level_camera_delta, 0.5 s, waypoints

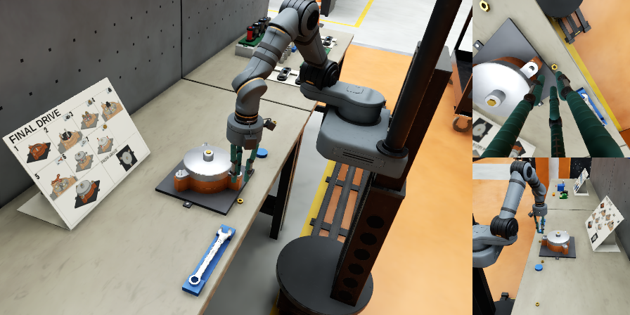R 65 714 900, 0 100 0, 96 1 -30, 29. Base. Camera 818, 4 58 81, 100 -8 0

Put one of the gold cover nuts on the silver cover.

R520574490499510500500 B500500500
